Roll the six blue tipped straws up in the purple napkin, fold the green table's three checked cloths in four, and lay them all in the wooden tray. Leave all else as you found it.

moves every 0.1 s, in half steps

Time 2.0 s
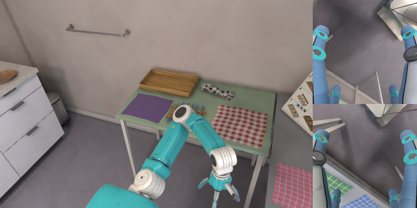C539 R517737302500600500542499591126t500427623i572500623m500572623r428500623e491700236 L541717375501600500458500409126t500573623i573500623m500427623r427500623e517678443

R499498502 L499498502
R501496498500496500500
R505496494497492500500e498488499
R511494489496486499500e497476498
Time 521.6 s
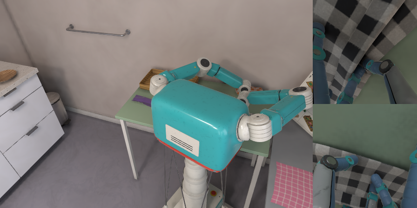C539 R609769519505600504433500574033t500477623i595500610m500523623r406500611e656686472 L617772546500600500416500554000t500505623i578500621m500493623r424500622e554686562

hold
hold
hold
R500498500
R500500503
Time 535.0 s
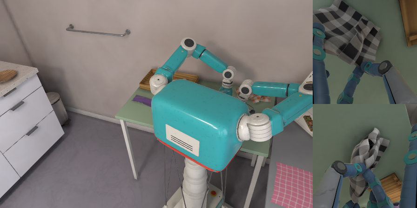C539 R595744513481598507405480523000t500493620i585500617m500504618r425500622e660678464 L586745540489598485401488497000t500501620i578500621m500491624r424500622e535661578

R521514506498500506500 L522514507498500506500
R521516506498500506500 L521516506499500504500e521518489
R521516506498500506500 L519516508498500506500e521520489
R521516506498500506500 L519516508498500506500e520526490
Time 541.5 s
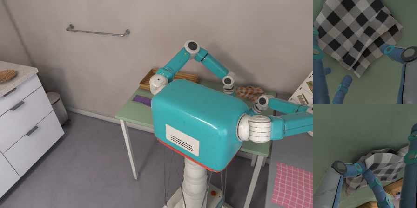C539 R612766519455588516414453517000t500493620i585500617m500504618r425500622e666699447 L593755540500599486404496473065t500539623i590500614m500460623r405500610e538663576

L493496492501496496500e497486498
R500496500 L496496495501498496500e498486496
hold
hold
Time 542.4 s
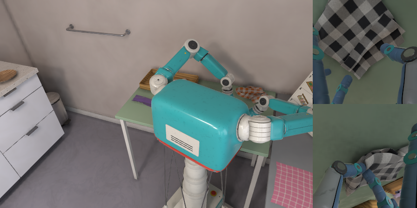C539 R612766519454587517414452516000t500493620i585500617m500504618r425500622e666699446 L592756538505599487405500469065t500539623i590500614m500460623r405500610e538662575

L506512489500492500500
L506512489498492499500
L506512489498492499500
L507514491500492500500
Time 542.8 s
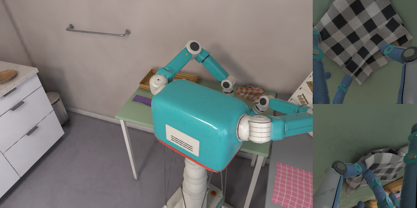C539 R612766519454587517414452516000t500493620i585500617m500504618r425500622e666699446 L594759536506599486407500463065t500539623i590500614m500460623r405500610e540664574

L507514491500492500500
L506514489498494499500
L503516492498496499500
L501518496500498500500
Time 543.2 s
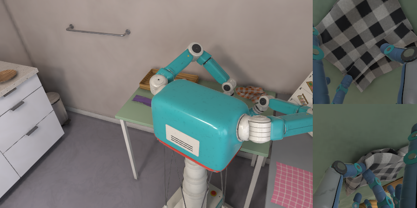C539 R612766519454587517414452516000t500493620i585500617m500504618r425500622e666699446 L595763534506599486409500458065t500539623i590500614m500460623r405500610e543666573

L500518497
L498518499
L498514499
L498508499
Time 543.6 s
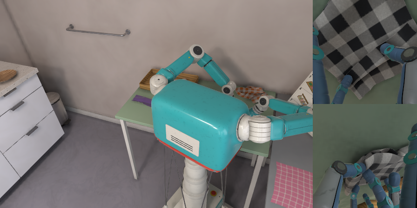C539 R612766519454587517414452516000t500493620i585500617m500504618r425500622e666699446 L595767534506599486409500458065t500539623i590500614m500460623r405500610e544669572

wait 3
L498498499
hold
L498500499
hold
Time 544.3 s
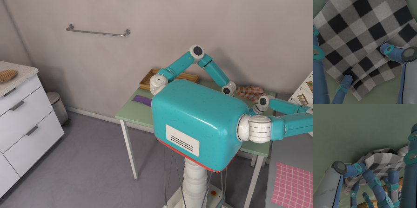C539 R612766519454587517414452516000t500493620i585500617m500504618r425500622e666699446 L595768534506599486409500458065t500539623i590500614m500460623r405500610e544670572

L501500498
hold
L498500499
hold
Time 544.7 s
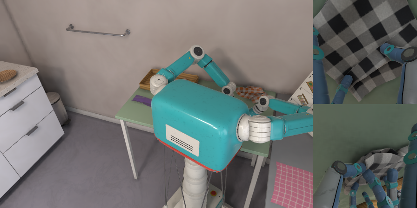C539 R612766519454587517414452516000t500493620i585500617m500504618r425500622e666699446 L595769534506599486409500458065t500539623i590500614m500460623r405500610e544670572

L498500499
hold
hold
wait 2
L500500497
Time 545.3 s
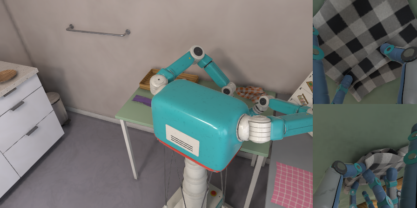C539 R612766519454587517414452516000t500493620i585500617m500504618r425500622e666699446 L595769534506599486409500458065t500539623i590500614m500460623r405500610e544670572

hold
hold
L500498500
L500500500
L498500499
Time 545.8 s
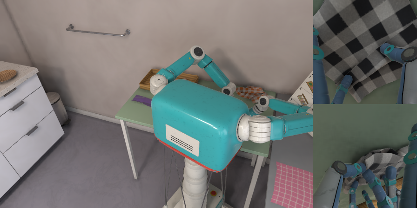C539 R612766519454587517414452516000t500493620i585500617m500504618r425500622e666699446 L596770533506599486409500458065t500539623i590500614m500460623r405500610e545671572

L498500499
L497500500
L495500506
L493498509
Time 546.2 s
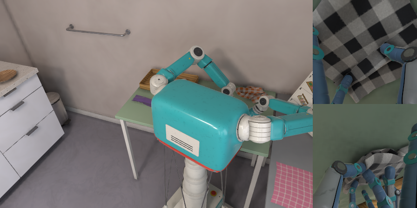C539 R612766519454587517414452516000t500493620i585500617m500504618r425500622e666699446 L595770534506599486409500458065t500539623i590500614m500460623r405500610e544671572

R498498499 L494500511
L495500509
L494500508
L493500509
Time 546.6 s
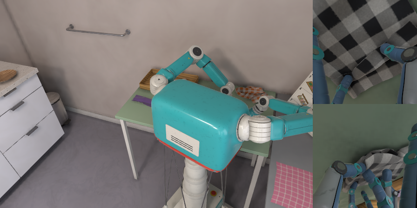C539 R612766519454587517414452516000t500493620i585500617m500504618r425500622e666699446 L594770536507599486409500458065t500539623i590500614m500460623r405500610e543671574

L493498509t500501500
L493498509
L493500509
L494500511m500499500
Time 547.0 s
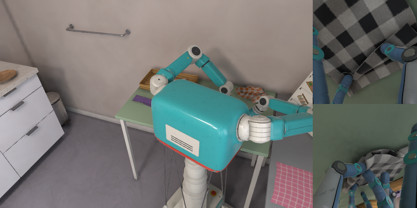C539 R612766519454587517414452516000t500493620i585500617m500504618r425500622e666700446 L593770539507599486409500459065t500540623i590500614m500461623r405500610e541671575

L494498511
L494498511
L494498508
L494498508
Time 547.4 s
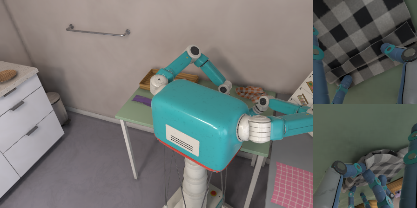C539 R612766519454587517414452516000t500493620i585500617m500504618r425500622e666700446 L592771541506599486409500458066t500540623i590500614m500460623r405500610e540671577

L494498508
L494500508
L495500509
L495498509
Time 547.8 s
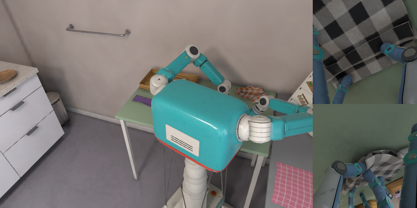C539 R612766519454587517414452516000t500493620i585500617m500504618r425500622e666699446 L591771543506599486409500458067t500540623i590500614m500460623r405500610e538672578

L495498509t500499500
L495500506
hold
L497498500
Lm500501500
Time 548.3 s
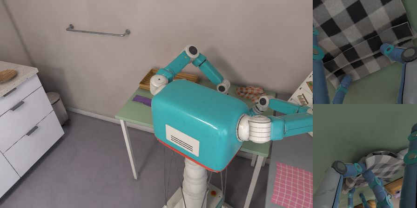C539 R612766519454587517414452516000t500493620i585500617m500504618r425500622e666699446 L590771545506599486409500458066t500539623i590500614m500460623r405500610e537672579

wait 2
L499498502
L496498505t500501500
L494498511
L492498514
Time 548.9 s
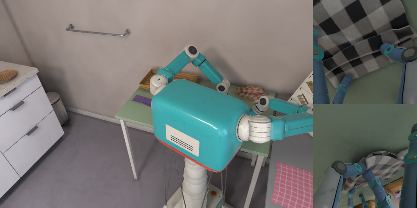C539 R612766519454587517414452516000t500493620i585500617m500504618r425500622e666700446 L590771546506599486409500458065t500539623i590500614m500461623r405500610e536672580

L493496515
L495492514
L495486509
L496482505
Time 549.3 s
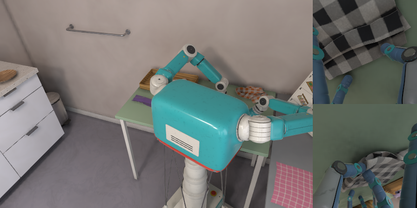C539 R612766519454587517414452516000t500493620i585500617m500504618r425500622e666699446 L589770549506599486409500458066t500540623i590500614m500461623r405500610e534671581

L497480500
L501480496500502500500
L502480491500506500500
L504480488500506500500
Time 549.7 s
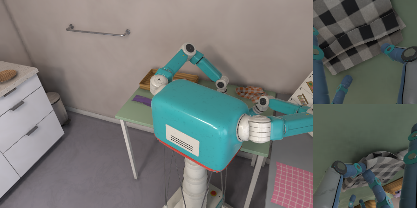C539 R612766519454587517414452516000t500493620i585500617m500504618r425500622e666699446 L589766549506599486408500460066t500540623i590500614m500461623r405500610e533669582

L504482485500506500500
L504482485500508500500
L503484487500508500500
L503486490500506500500
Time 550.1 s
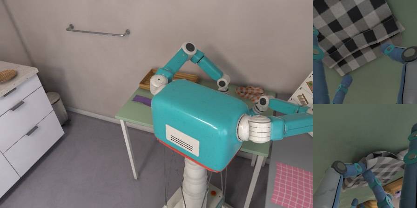C539 R612766519454587517414452516000t500493620i585500617m500504618r425500622e666699446 L590763546505599485406500465066t500540623i590500614m500461623r405500610e534668581

L502488491500504500500
L502490494
L501492496
hold
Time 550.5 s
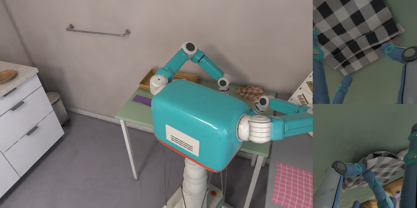C539 R612766519454587517414452516000t500493620i585500617m500504618r425500622e666699446 L590761545505599485406500467066t500540623i590500614m500461623r405500610e534667580

hold
hold
L502498497500502500500t500492500i506500495m500508500
L506500495500504500500t500488500m500512500
L510500490501506498500t500488500m500512500e513498490
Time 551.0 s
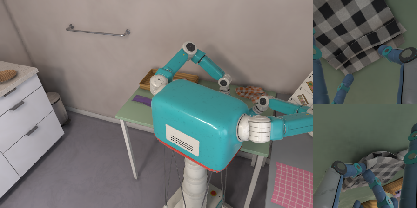C539 R612766519454587517414452516000t500493620i585500617m500504618r425500622e666699446 L591761544505599485405500468053t500533623i593500611m500467623r405500610e535668580

L514498488503508500500m500506500
L517498488502508501500t500490497i500500499m500514495r500500499
L518500486500508500500t500497500i501500499m500503500r499500499
L518500486501508498500t500492497i500500499m500512496r499500499
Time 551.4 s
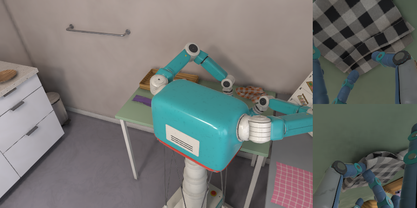C539 R612766519454587517414452516000t500493620i585500617m500504618r425500622e666699446 L594762542504599486404500473032t500523622i594500610m500478621r406500610e539669577

L519500485503508500500t500482491i499500501m500525487r501500500
L517506488t500498500i502500498m500503500r498500498
L515512491500502500500t500507504m500490505r497500497
L512516494
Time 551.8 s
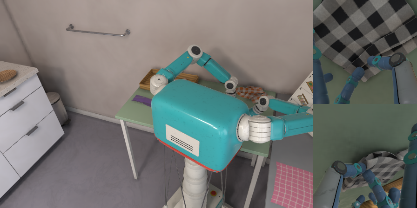C539 R612766519454587517414452516000t500493620i585500617m500504618r425500622e666699446 L599764539503599487403500478017t500517621i593500611m500486620r408500612e542671574

L508518493i503500497
L502520497
L500518497r498500498
L498514499
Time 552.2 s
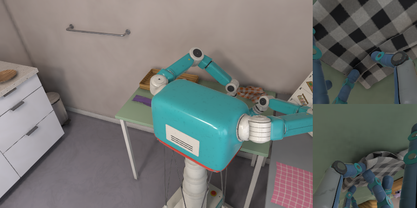C539 R612766519454587517414452516000t500493620i585500617m500504618r425500622e666699446 L600768539503599486402500478031t500522623i593500611m500478623r408500612e544675573

L500508500
L500502500r498500498
hold
hold
L498498499502502501500r496500497
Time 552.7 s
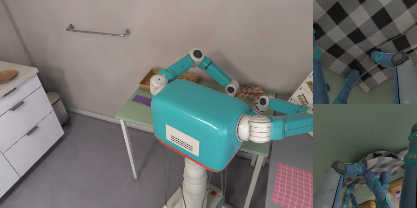C539 R612766519454587517414452516000t500493620i585500617m500504618r425500622e666699446 L600770539503599486403500478031t500522623i593500611m500478623r410500614e544676573

L498498499503502500500
L498496499503504500500
L498496499504504501500r497500497
L500498497504504501500r497500497
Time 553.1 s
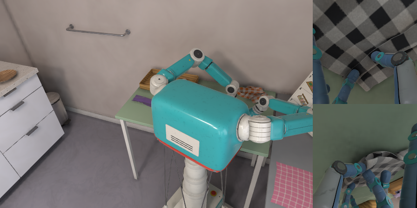C539 R612766519454587517414452516000t500493620i585500617m500504618r425500622e666699446 L600770539503599489402500480031t500522623i593500611m500478623r407500611e545676573

L500498497504506501500r497500497
L498498499506506502500r498500498
L498498499507506501500e510490487
Re500492503 L498498499506506499500
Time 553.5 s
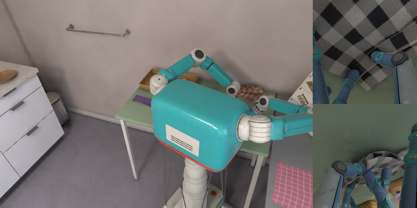C539 R612766519454587517414452516000t500493620i585500617m500504618r425500622e666700446 L600770539501600493401500485031t500522623i593500611m500478623r408500612e547675571

L498498499504506501500r498500498
L498498499504506501500r496500496
L498498499504504501500
L498498499504502501500
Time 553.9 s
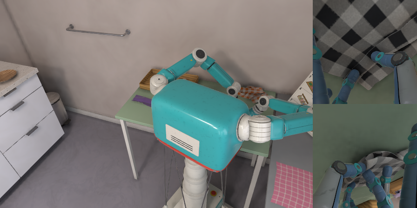C539 R612766519454587517414452516000t500493620i585500617m500504618r425500622e666698447 L600770539501600496401500489031t500522623i593500611m500478623r408500612e548674569

L498498499504502501500
hold
hold
hold
L498500499
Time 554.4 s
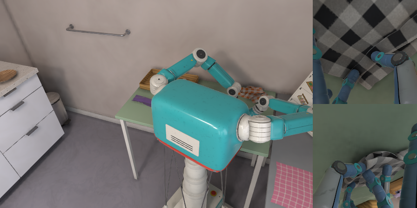C539 R612766519454587517414452516000t500493620i585500617m500504618r425500622e666698447 L600770539500600498401500490031t500522623i593500611m500478623r408500612e548673568

L498502499
L498504499
hold
hold
L498502499m500499501
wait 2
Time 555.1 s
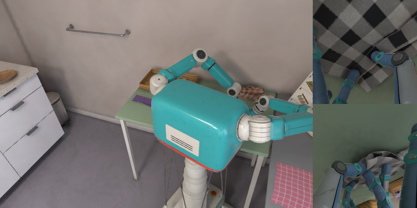C539 R612766519454587517414452516000t500493620i585500617m500504618r425500622e666698447 L600771539501600498401500489031t500522623i593500611m500478623r408500612e548674568

hold
Lt500495500m500504500
hold
Lt500495500m500504500
Lt500495500m500504500
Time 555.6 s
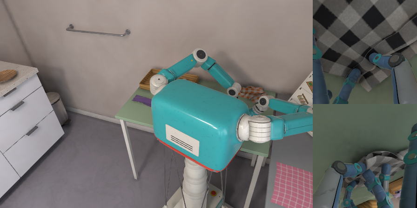C539 R612766519454587517414452516000t500493620i585500617m500504618r425500622e666698447 L600771539501600498401500490023t500518623i593500611m500481623r408500612e548674568

Lt500495500m500504500
Lt500495500m500504500
Lt500494500m500505500
L498500499t500494499m500505500
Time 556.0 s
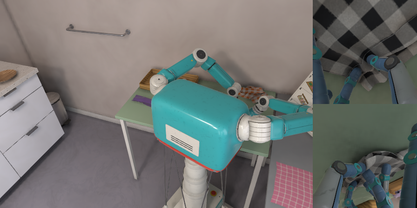C539 R612766519454587517414452516000t500493620i585500617m500504618r425500622e666698447 L600770539501600498401500490016t500513624i593500611m500483623r408500612e548674568

Lt500494499m500505500
L498502499t500494500m500506500
Lt500495500m500506500
Lt500494499m500502499
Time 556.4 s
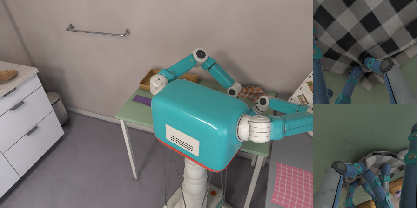C539 R612766519454587517414452516000t500493620i585500617m500504618r425500622e666698447 L600770539501600498401501490008t500507624i593500611m500486625r408500612e548674568

Lt500491495m500513493
L496502499t500480485i501500499m500531478r498500498
Lt500472475i498500501m500542462r501500501
Lt500471473i496500503m500542457r503500502
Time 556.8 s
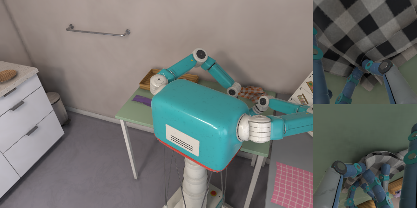C539 R612766519454587517414452516000t500493620i585500617m500504618r425500622e666698447 L600770539501600498401500490000t500503622i590500614m500489622r410500614e548674568

L498502499i496500503m500541458r504500503
Li497500502r504500503
Lr506500504
Lr504500502
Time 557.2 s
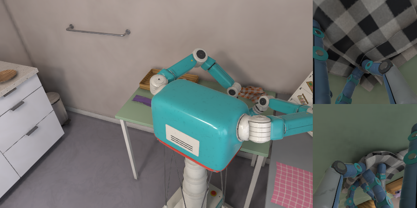C539 R612766519454587517414452516000t500493620i585500617m500504618r425500622e666698447 L600771539501600498401500490000t500503622i584500618m500489622r414500617e548674568

Li501500499r502500501
Lr503500502
Lr505500503
Lr504500502
Lr501500500
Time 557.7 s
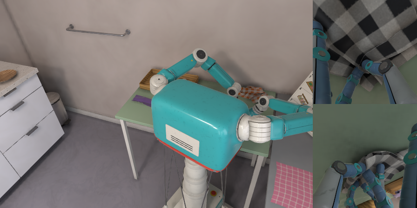C539 R612766519454587517414452516000t500493620i585500617m500504618r425500622e666698447 L600771539501600498401500490000t500503622i581500620m500489622r421500620e548674568

Lr501500500
Lr502500501
Lr504500502
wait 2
L498498499
L497496500r501500500
L496494502
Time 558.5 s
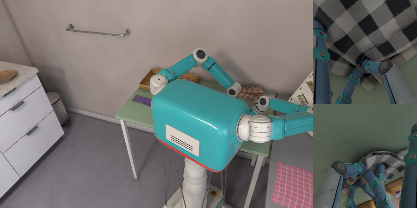C539 R612766519454587517414452516000t500493620i585500617m500504618r425500622e666698447 L600770539500600498401500490000t500503622i581500620m500489622r424500622e548674569

L498488503
L498484503
L498482503
L499484504
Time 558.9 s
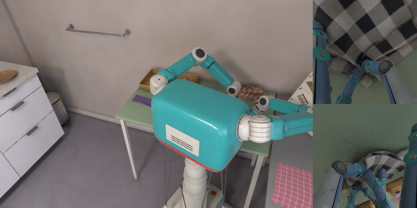C539 R612766519454587517414452516000t500493620i585500617m500504618r425500622e666698447 L599768540500600498401500490000t500503622i581500620m500489622r425500622e547672569

L499486504
L499488502
L497490500
hold
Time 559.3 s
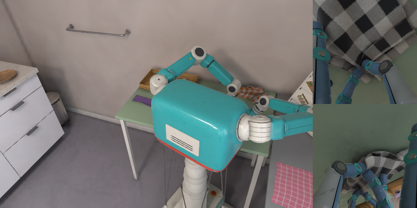C539 R612766519454587517414452516000t500493620i585500617m500504618r425500622e666698447 L599766541500600498401500490000t500503622i581500620m500489622r425500622e546671570

hold
hold
R501500498t500521483m500473476 L500504497t500475478m500537466
Rt500519486m500477480 L502510494t500478482m500534472
R501502498t500517488m500479483 L503514492t500480484m500532475
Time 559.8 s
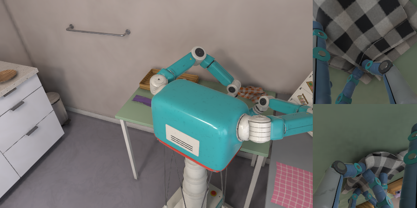C539 R612766519454587517414452516000t500493620i585500617m500504618r425500622e666699447 L599767540500600498401500490000t500503622i581500620m500489622r425500622e547672570

R502502501t500515490m500481486 L502512491t500481486m500530478
Rt500514490m500482487 L501506493t500482487m500529479
Rt500513491m500483488 Lt500483488m500528481
Rt500513492m500484489 Lt500484489m500527482
Lm500526482
Rt500512492m500485490 Lt500484489i502500499m500525483
Rt500507495i502500498m500491494r495500498 Lt500491493i506500496m500519488r495500498
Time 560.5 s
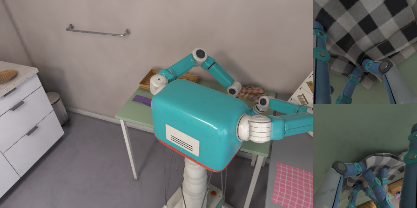C539 R613767520454587517414452516000t500493621i585500617m500504619r425500622e666699447 L600769539500600498401500490001t500504622i581500620m500489623r425500622e548673569

Rt500495500i507500495m500505501r486500492 Lt500505499i511500492m500503496r486500492
Rt500486502m500517504 Lt500517501i514500489m500490500
Rt500485503m500519505r486500491 Lt500518501i513500490m500487501r486500491
Rt500490502r489500492 Lt500514501m500486502r489500492
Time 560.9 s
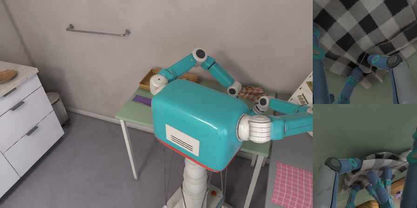C539 R613767520454587517414452516022t500481623i591500613m500516622r411500614e666699447 L600769539500600498401500490021t500518623i591500613m500483622r411500614e548673569

Ri503500497m500507501 Lt500505500m500493501
Ri503500497 Lm500498500
Ri503500497 Lt500499500i501500499
Ri502500498
Ri503500498
hold
